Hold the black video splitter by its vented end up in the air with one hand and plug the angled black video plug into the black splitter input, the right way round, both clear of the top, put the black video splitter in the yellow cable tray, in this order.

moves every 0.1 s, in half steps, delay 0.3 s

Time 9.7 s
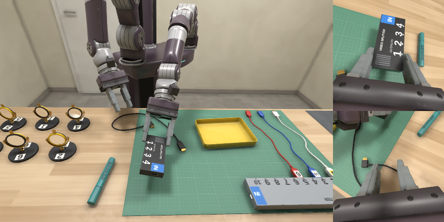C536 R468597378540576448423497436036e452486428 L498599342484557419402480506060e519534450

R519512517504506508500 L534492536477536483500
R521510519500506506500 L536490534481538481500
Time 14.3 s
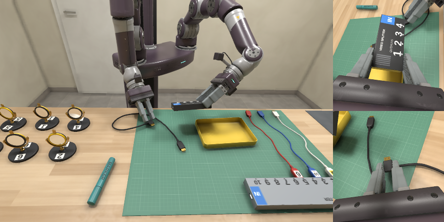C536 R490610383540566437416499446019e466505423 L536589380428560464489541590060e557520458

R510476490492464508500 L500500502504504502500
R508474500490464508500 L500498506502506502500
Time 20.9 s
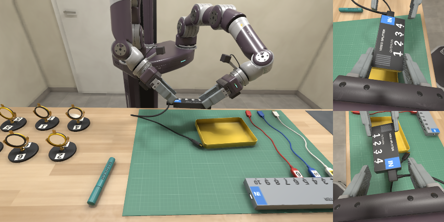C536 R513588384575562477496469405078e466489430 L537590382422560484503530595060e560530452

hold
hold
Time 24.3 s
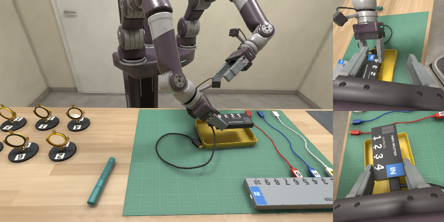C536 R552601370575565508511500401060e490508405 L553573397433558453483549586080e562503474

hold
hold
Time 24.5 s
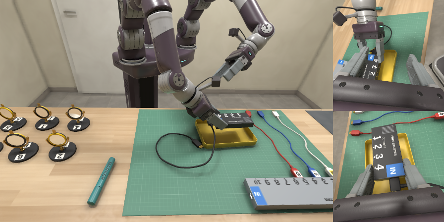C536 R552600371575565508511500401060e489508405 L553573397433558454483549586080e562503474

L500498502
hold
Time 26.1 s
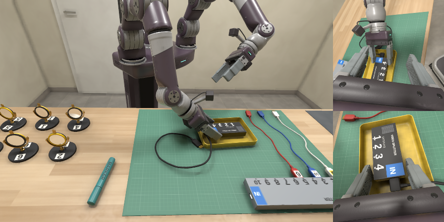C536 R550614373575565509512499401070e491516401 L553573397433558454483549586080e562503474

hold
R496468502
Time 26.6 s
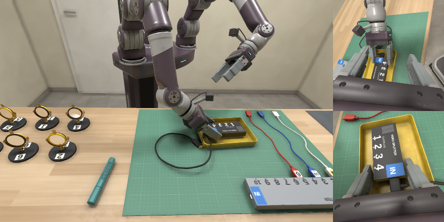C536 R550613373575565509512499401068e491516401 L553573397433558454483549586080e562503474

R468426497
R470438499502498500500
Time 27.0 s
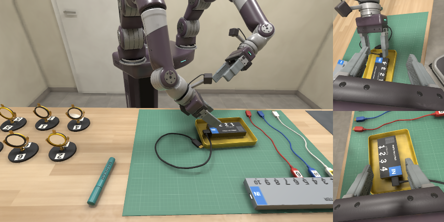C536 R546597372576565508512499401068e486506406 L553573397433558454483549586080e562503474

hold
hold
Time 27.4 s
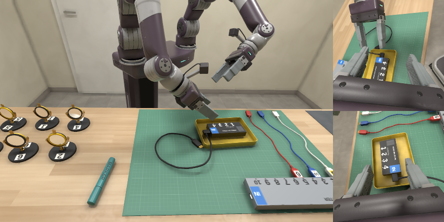C536 R542591372576565509512500401068e483500409 L553573397433558454483549586080e562503474

hold
hold
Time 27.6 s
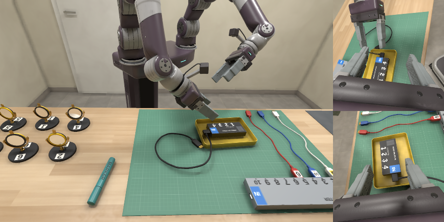C536 R543591372576565509512500401068e483500409 L553573397433558454483549586080e562503474

hold
hold
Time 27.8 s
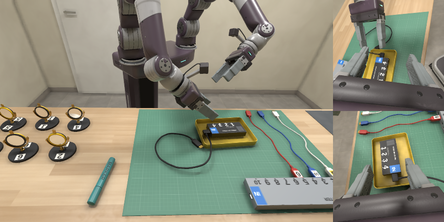C536 R542591372576565509512500401068e483500409 L553573397433558454483549586080e562503474

hold
hold
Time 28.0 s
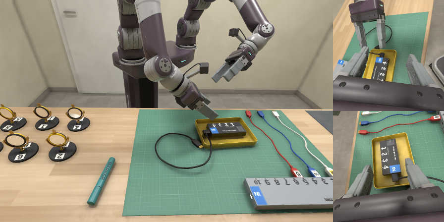C536 R542591372576565509512500401068e483500409 L553573397433558454483549586080e562503474

hold
hold
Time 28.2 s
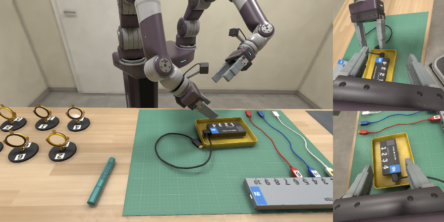C536 R543591372576565509512500401068e483500409 L553573397433558454483549586080e562503474

done
